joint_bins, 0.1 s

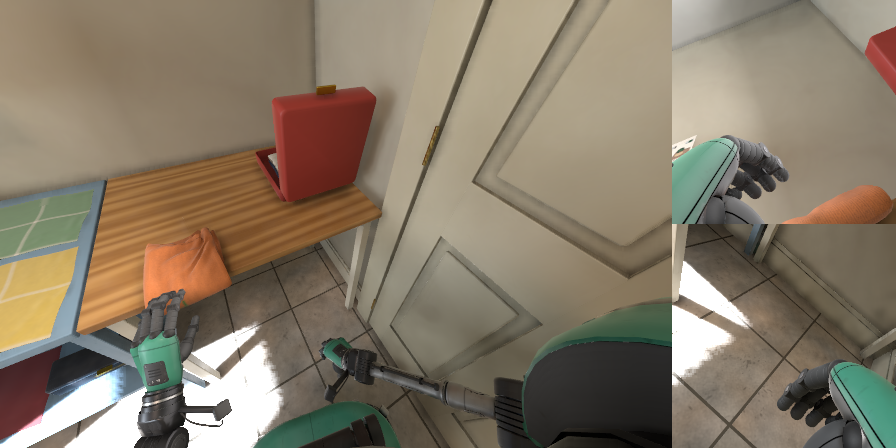R joints 10 24 -56 67 -4 -19 44, 312 -102 431, -12 4 -99, 92 39 -9, 59, tips 15 10 124, 21 84 126, 4 84 125, -13 85 121, -27 86 109. L joints -21 24 -16 102 34 49 -15, 428 201 797, 96 -13 -23, -24 -6 -97, 70, tips 14 -4 124, 21 -89 125, 4 -89 125, -13 -89 122, -27 -91 109. Torso joints 228. Base. Head -17 38. Camera 144 -26 1280, 66 -23 -71, -29 -96 4

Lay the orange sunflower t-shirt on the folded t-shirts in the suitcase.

128 128 128 128 128 128 128 159 128 128 128 128 128 128 128 128 128 128 128 128 128 128 128 131 127 127 124 126 132 129 187 128 128 128 128 128 128 128 128 128 128 128 128 128 128 128 128 128 128 128 128 128
